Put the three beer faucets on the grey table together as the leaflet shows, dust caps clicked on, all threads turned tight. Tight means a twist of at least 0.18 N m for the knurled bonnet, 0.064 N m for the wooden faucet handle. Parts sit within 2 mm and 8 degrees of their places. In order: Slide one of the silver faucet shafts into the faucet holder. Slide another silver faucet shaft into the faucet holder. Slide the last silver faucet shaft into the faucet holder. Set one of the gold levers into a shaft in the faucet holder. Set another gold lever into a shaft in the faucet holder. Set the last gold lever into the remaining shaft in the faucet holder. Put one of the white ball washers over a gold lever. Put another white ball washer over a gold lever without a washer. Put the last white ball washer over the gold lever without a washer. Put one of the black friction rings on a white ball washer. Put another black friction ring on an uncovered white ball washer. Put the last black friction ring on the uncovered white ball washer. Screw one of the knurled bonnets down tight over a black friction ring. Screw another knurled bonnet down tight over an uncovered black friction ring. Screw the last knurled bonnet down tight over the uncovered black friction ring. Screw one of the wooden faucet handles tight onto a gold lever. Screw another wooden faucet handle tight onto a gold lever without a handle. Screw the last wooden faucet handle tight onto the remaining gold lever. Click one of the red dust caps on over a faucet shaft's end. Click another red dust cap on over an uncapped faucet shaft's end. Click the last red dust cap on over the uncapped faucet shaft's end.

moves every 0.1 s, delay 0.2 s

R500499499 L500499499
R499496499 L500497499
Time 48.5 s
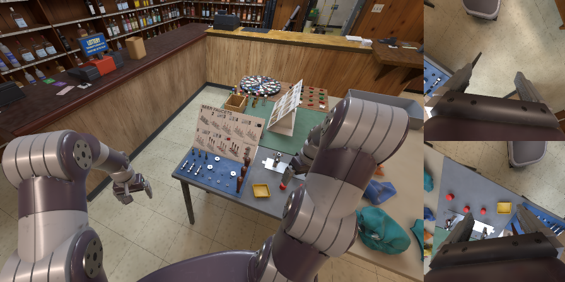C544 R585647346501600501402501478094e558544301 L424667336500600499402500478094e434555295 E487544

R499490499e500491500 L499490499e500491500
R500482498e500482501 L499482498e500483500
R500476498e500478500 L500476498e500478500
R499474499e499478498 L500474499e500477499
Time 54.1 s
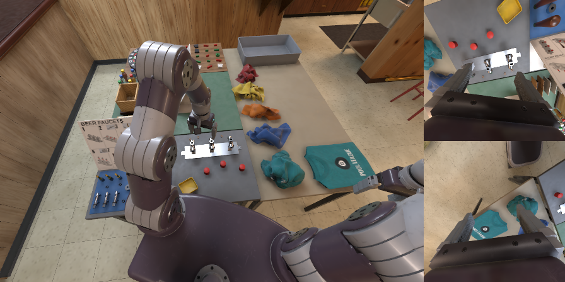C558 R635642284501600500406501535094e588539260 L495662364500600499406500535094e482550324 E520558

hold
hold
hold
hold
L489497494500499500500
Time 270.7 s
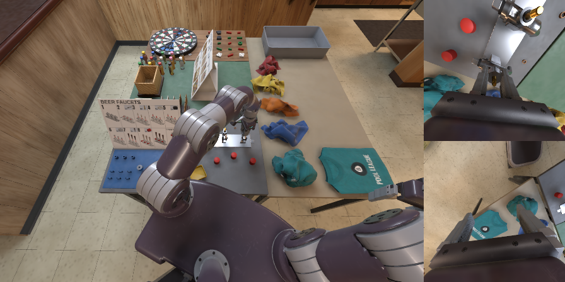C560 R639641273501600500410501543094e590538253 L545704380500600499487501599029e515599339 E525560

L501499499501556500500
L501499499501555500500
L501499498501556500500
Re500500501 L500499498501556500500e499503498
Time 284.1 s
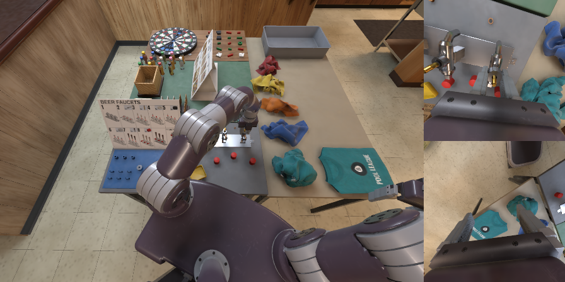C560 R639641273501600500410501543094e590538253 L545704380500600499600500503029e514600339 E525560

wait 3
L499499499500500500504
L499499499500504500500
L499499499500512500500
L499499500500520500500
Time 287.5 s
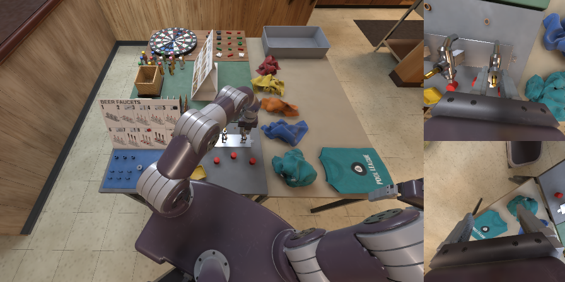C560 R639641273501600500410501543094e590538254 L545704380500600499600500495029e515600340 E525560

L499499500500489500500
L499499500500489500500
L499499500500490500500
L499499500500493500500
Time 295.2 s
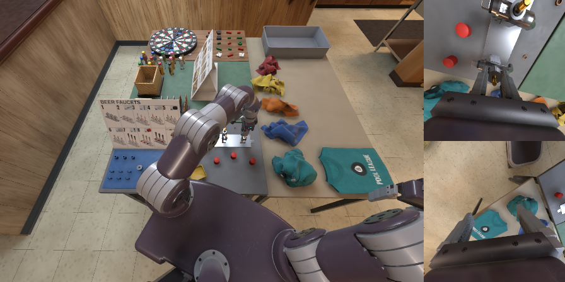C560 R639641273501600500410501543094e590538253 L545704380500600500480500598029e515599339 E525560

L499499500500443499500
L499499500500442499500
L499499500500441499500
L499499500500442499500
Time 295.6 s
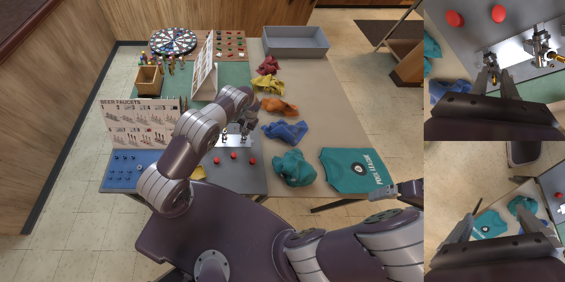C560 R639641273501600500410501543094e590538254 L545704380499600500412500547029e514599339 E525560

L499499500500443499500
L499499500500442499500
L499499500500442499500
L499499500500443499500
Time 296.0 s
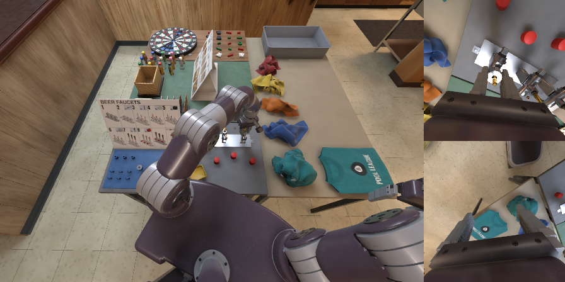C560 R639641273501600500410501543094e590538254 L545704380499600499408499461029e515599340 E525560

L499499500500443499500
L499499500501443500500
L499499500500441500500
L499499500500444500500
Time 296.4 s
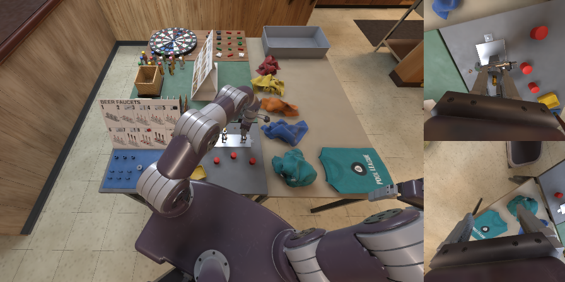C560 R639641273501600500410501543094e590538254 L545704380500600499471499404029e514599340 E525560

L499499500500453500500
L499499500500465500500
L499499500500481500500
L499499500500494500500
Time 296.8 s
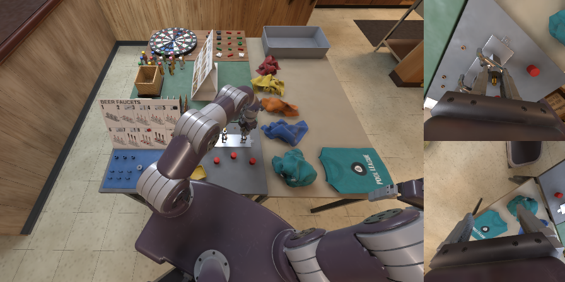C560 R639641273501600500410501543094e590538254 L545704380500600499550499414029e515599340 E525560

hold
hold
L499499500500500500510
L499499500501505500508
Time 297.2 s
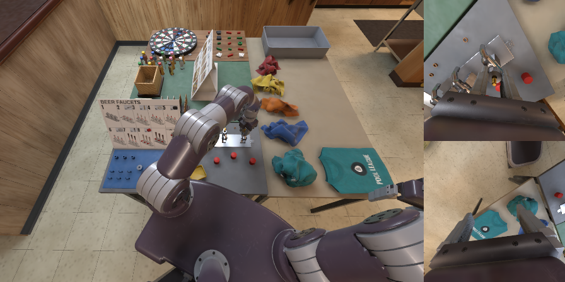C560 R639641273501600500410501543094e590538254 L545704380500600499565499424029e515599340 E525560

L498499499500526500500
L498499498500547500500
L498499499500555500500
L499499499500558500500
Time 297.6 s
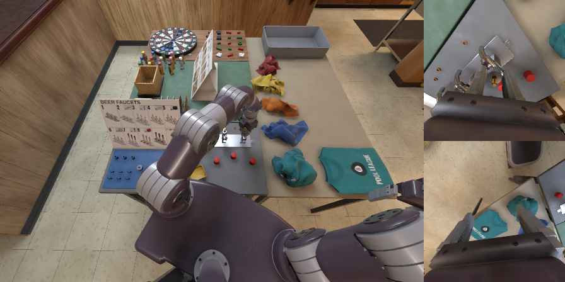C560 R639641273501600500410501543094e590538253 L545704380499600499551500414037e514599339 E525560

L499499500500558500500
L499499500500558500500
L498499499500558500500
L498499499500559500500
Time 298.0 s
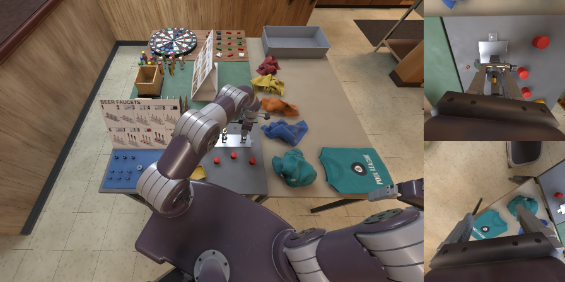C560 R639641273501600500410501543094e590538253 L545704380499600499468499405037e515599340 E525560

L499499499500558500500
L499500499500558500500
L499500499500558500500
L498499500500557500500
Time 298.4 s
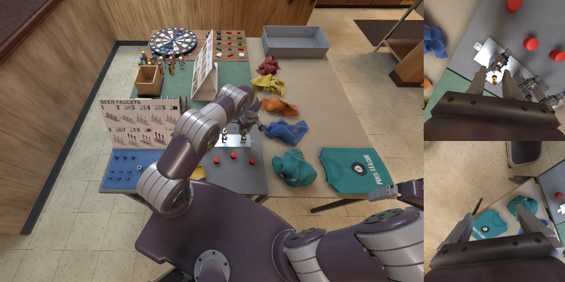C560 R639641273501600500410501543094e590538253 L545704380499600500406499465037e515598339 E525560

L498499500500558500500
L499499499500558500500
L499499499500558500500
L498499499500557500500
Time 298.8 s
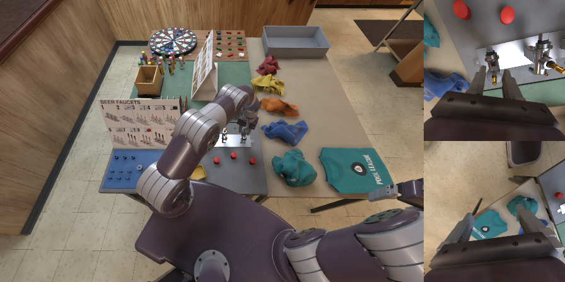C560 R639641273501600500410501543094e590538253 L545704380500600500414500550037e515598340 E525560

L498499500500557500500
L499499500500557500500
L499499499501557500500
L499499499501558500500
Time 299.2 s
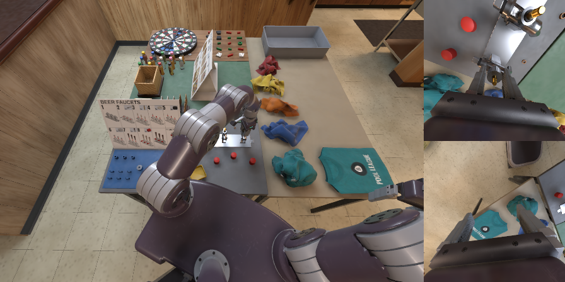C560 R639641273501600500410501543094e590538253 L545704380500600499485501599037e514598340 E525560

L499499500501557500500
L498499500500556500500
L498499499500547500500
L499499499500535500485
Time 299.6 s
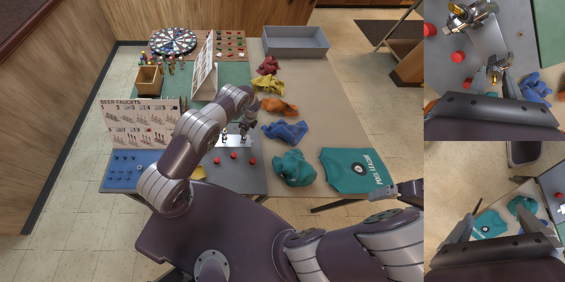C560 R639641273501600500410501543094e590538253 L545704380500600499567500575037e515598340 E525560

L499499499500519500500
L499499500500501500500
L499499500500476500500
L499499500501453500500
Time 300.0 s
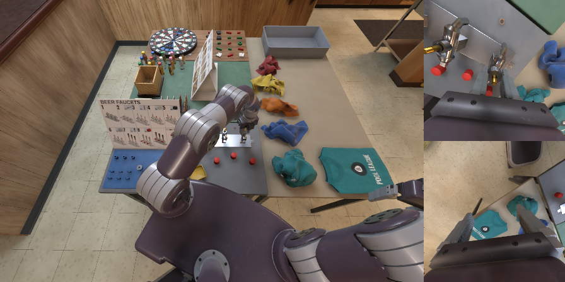C560 R639641273501600500410501543094e590538253 L545704380500600499595501530029e515598340 E525560

L499499500500444500504
L499499500500443499500
L499499500500442499500
L499499500500442500500
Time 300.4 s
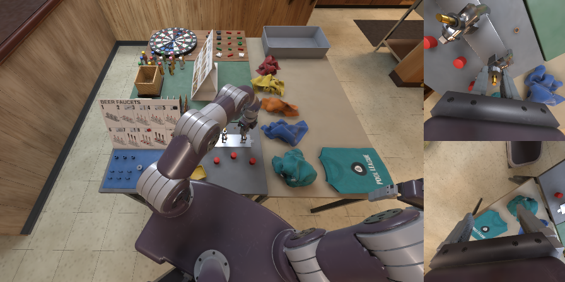C560 R639641273501600500410501543094e590538254 L545704380499600499563501578029e515599340 E525560

L499499500500442500500
L499499500500442500500
L499499500500442499500
L499499500500442499500
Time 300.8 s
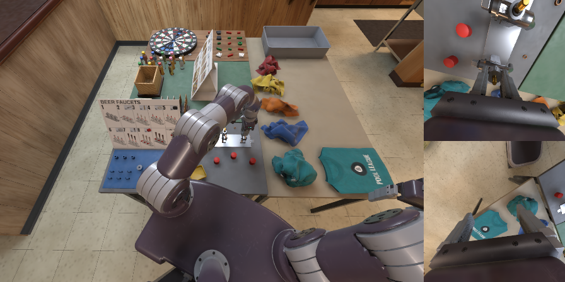C560 R639641273501600500410501543094e590538254 L545704380499600499480501598029e515598340 E525560

L499499500500442500500
L499499499500443500500
L499499499500442499500
L499499500500442499500
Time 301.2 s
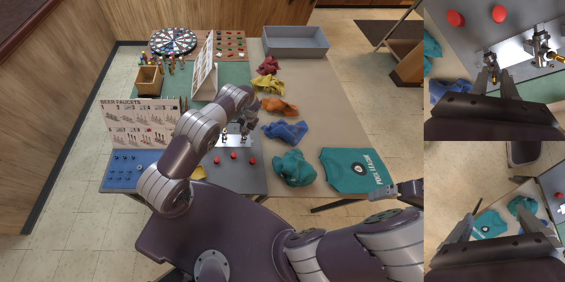C560 R639641273501600500410501543094e590538254 L545704380499600499411500546029e515598340 E525560

L499499500500442500500
L499499500500442500500
Re500500501 L499499500500443499500e498503498
L499499500500442499500
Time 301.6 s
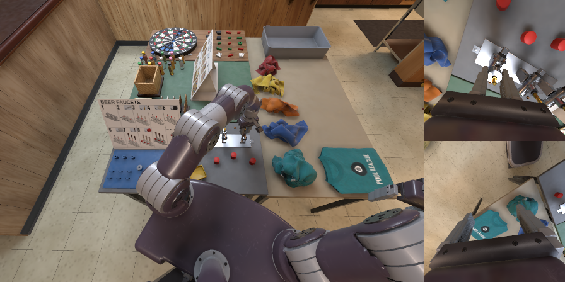C560 R639641273501600500410501543094e590538253 L545704380499600499408499460029e515598340 E525560

L499499500500441500500
L499499500500442500500
L499499500500442500500
L499499500500445500500
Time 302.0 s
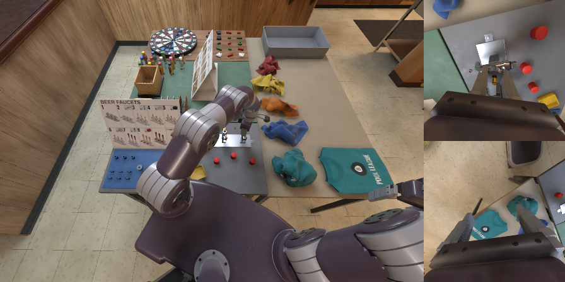C560 R639641273501600500410501543094e590538254 L545704380500600499472499404029e514599340 E525560

L499499500500453500500
L499499500500465500500
L499499500500481500500
hold
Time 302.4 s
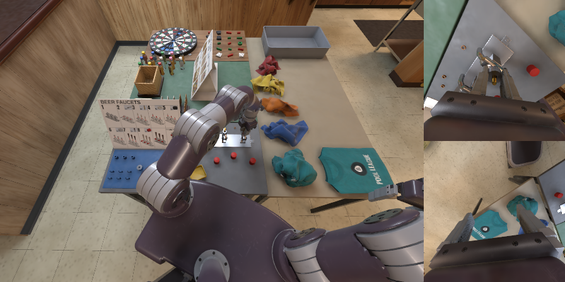C560 R639641273501600500410501543094e590538254 L545703380500600499551499414029e514599340 E525560

hold
L499499500501500499510
L499499500501504499509
L499499500500525500500
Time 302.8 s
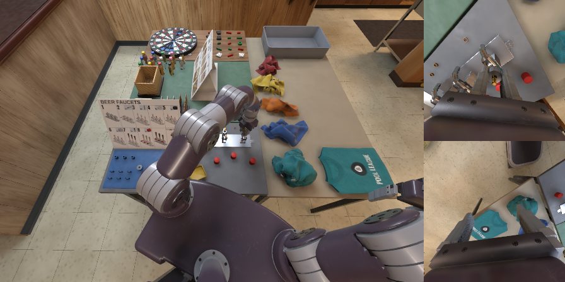C560 R639641273501600500410501543094e590538254 L545703380499600499564500424029e515599340 E525560

L498500499500547501500
L498499498500557500500
L498499498500557500500
L499499499500557500500
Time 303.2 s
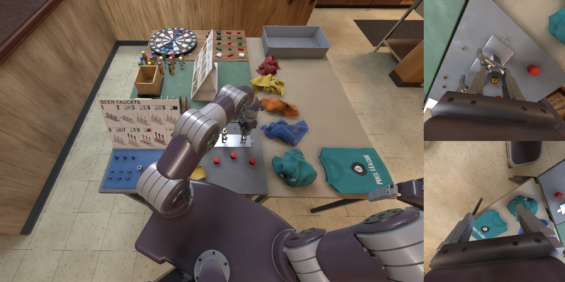C560 R639641273501600500410501543094e590538253 L545704380500600500532500405038e514599339 E525560

L499499500500558500500
L499499500500558500500
L498499500500558500500
L498499499500557500500
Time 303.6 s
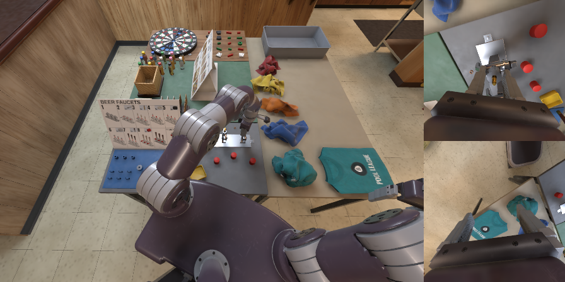C560 R639641273501600500410501543094e590538253 L545703380500600499448499415038e515598339 E525560

L499499499500558500500
L499499499500558500500
L499499500500557500500
L499499500500558500500
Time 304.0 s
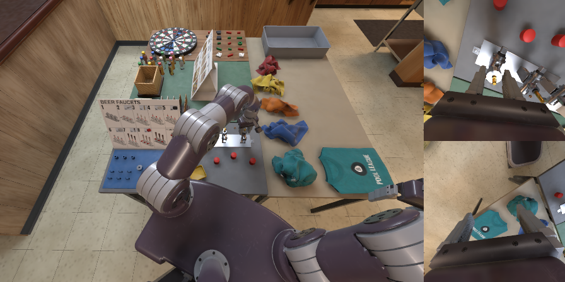C560 R639641273501600500410501543094e590538253 L545703380500600499401500487038e514598339 E525560

L498499500500558500500
L498499499500558500500
L499499499500558500500
L499499499500558500500
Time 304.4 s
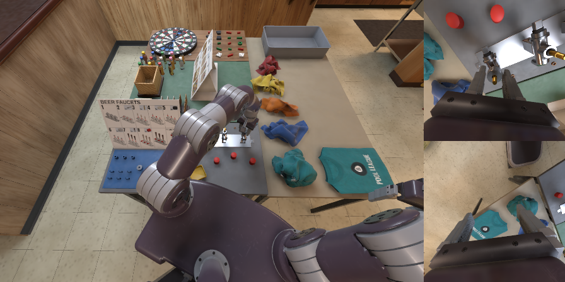C560 R639641273501600500410501543094e590538253 L545703380500600499427500568038e514598340 E525560

L499499500501559500500
L498499500501558500500
L498499499500558500500
L499500499500558500500
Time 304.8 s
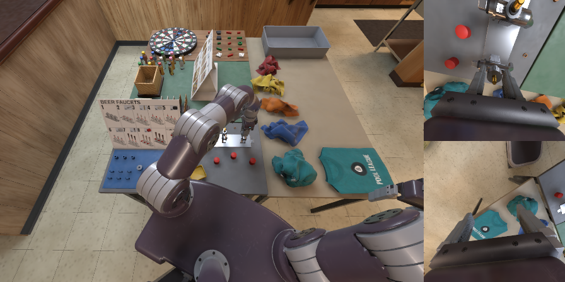C560 R639641273501600500410501543094e590538253 L545703380500600499506501600038e514598340 E525560

L499500499500556500500
L499499500500546500500
L499499500500535500484
L498499499500519499500
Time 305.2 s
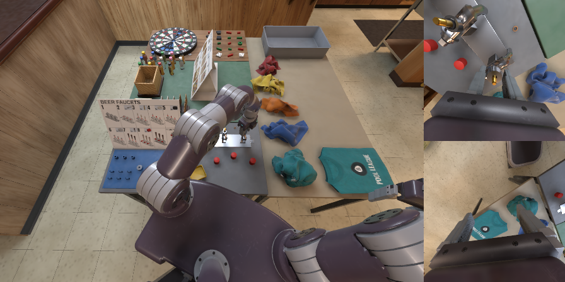C560 R639641273501600500410501543094e590538253 L545704380500600499581501559038e515598340 E525560

L499499499501501499500
L499499500500475500500
L499499500500453500500
L499499500500444500500
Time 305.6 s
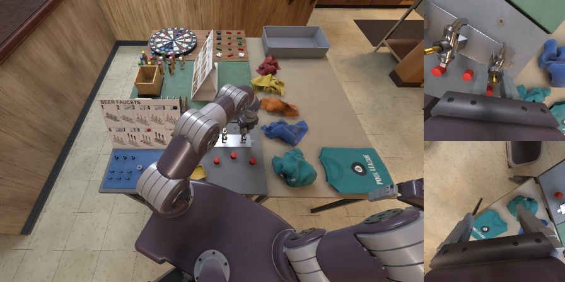C560 R639641273501600500410501543094e590538253 L545704380500600499595501532029e515598340 E525560

L499499500500442500500
L499499500500442500500
L499499500500442500500
L499499500500442500500
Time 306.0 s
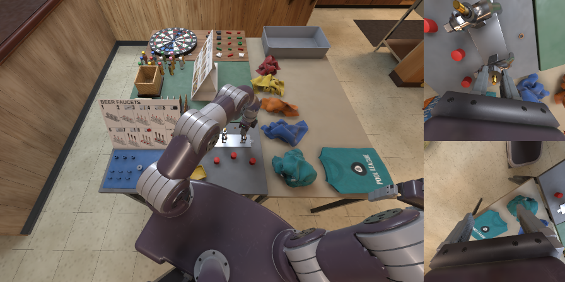C560 R639641273501600500410501543094e590538254 L545703380500600499544501590029e515598340 E525560

L499499500500442500500
L499499500500442500500
L499499500500442500500
L499499500500443500500
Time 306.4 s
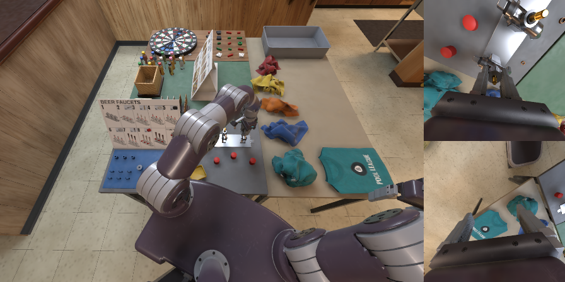C560 R639641273501600500410501543094e590538254 L545703380500600499459500591028e515598340 E525560

L499499499500442500500
L499499499500442500500
L499499499500442499500
L499499500500442499500
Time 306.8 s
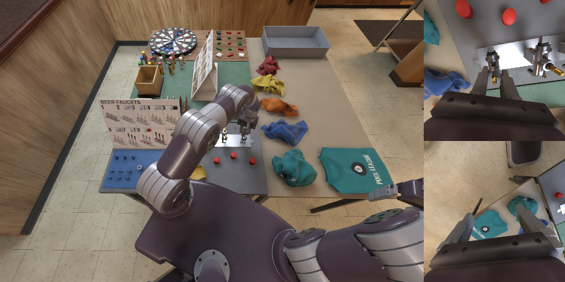C560 R639641273501600500410501543094e590538254 L545703380499600499403500526028e515598340 E525560

L498499499500442500500
L498499499500443500500
L499499500500442500500
L499499500500442499500
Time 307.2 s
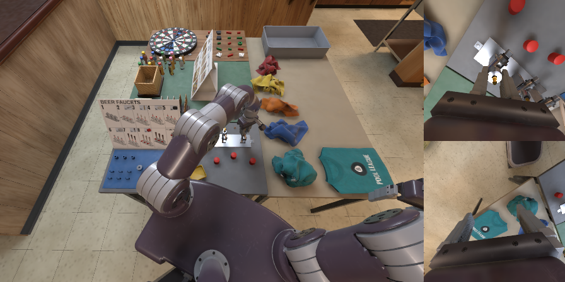C560 R639641273501600500410501543094e590538253 L545703380500600499419499441028e515598340 E525560

L499499499500442499500
L499498499500443500500
L499498500500445500500
L499499500500453500500
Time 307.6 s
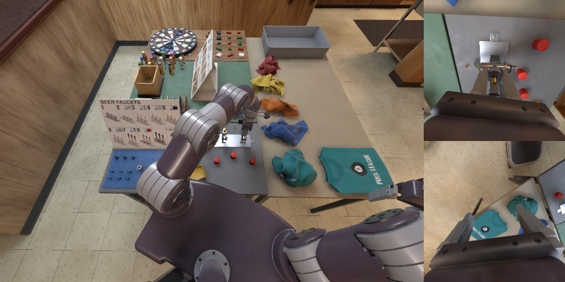C560 R639641273501600500410501543094e590538253 L545703380500600499495499400028e515598340 E525560

L498499499500466500500
L499499499500481500500
L499499500500494500500
hold
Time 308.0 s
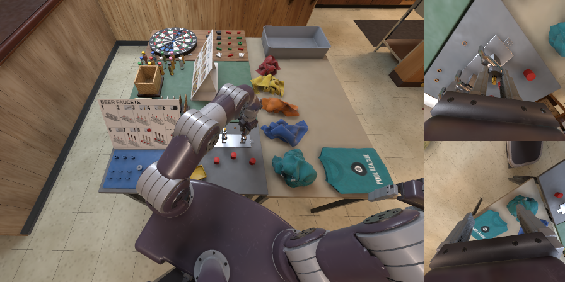C560 R639641273501600500410501543094e590538253 L545703380500600499560499420029e515598340 E525560

hold
hold
L499497499
L499495499
L498495499
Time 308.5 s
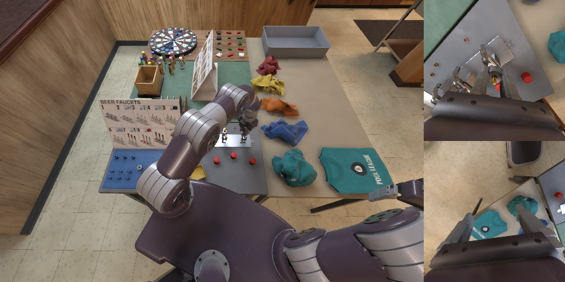C560 R639641273501600500410501543094e590538253 L545703380500600499565499424029e515598340 E525560

L498495500
hold
L499498499
hold
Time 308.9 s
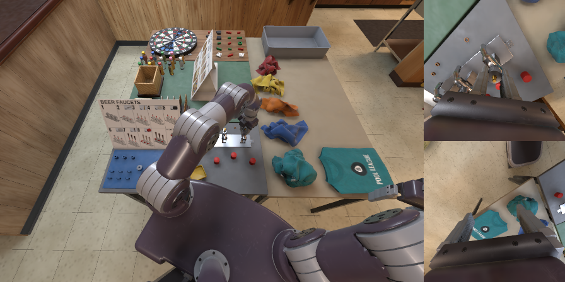C560 R639641273501600500410501543094e590538253 L545701380500600499564500424029e514596340 E525560

hold
L498499499500507500500
L498499500500516500500
L499499500501526500500
L499499499501534500500
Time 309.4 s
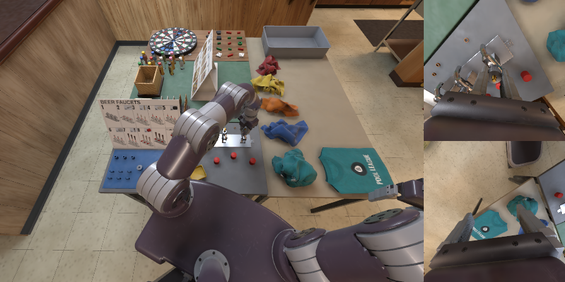C560 R639641273501600500410501543094e590538253 L545701380500600499561500421029e514596340 E525560

L498499499500539500500
L498499499500542500500
L499499500500544500500
L499499500500544500500
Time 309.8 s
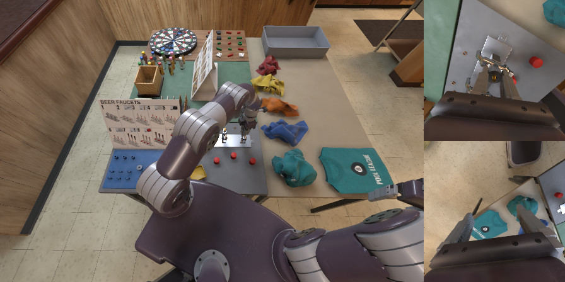C560 R639641273501600500410501543094e590538253 L545701380499600500517500401029e515596339 E525560

L499499499500544500500
Re501501501 L498499499501544500500e499503498
L498499499501543500500
L499499499500543501500
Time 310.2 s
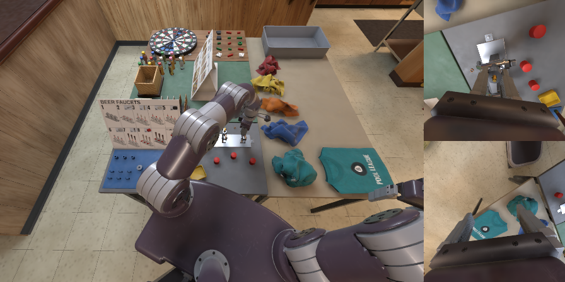C560 R639641273501600500410501543094e590538253 L545701380500600500452500413029e515596339 E525560

L499499499500541501500
L499500500500537500500
L498500500500532500500
L498499499500527500500
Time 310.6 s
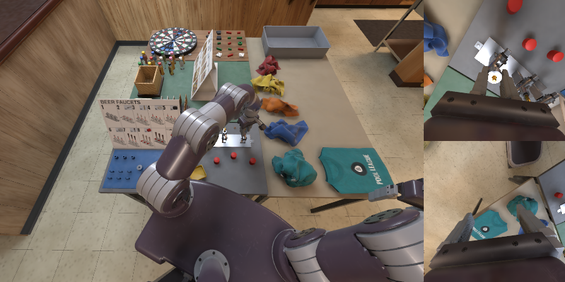C560 R639641273501600500410501543094e590538253 L545701380499600501408500460029e514596339 E525560

L499499499500519500500
L499499499500513500500
L499499499500508500500
L498499499500504500500
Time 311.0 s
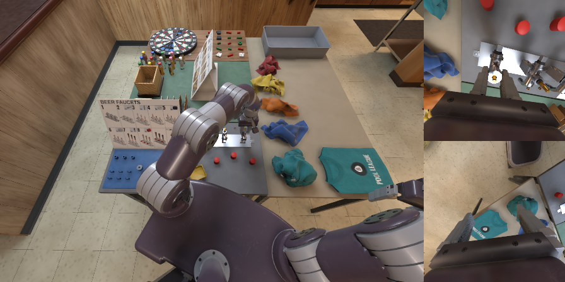C560 R639641273501600500410501543094e590538253 L545701380500600500400500500029e514596339 E525560

hold
hold
hold
L499500500
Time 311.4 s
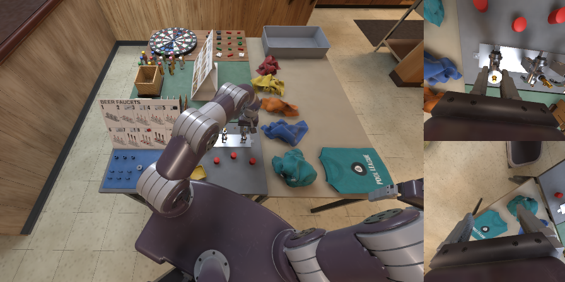C560 R639641273501600500410501543094e590538253 L545701380500600500400500508029e514596339 E525560

L499502500
L499503499
L499503499
L499503499
hold
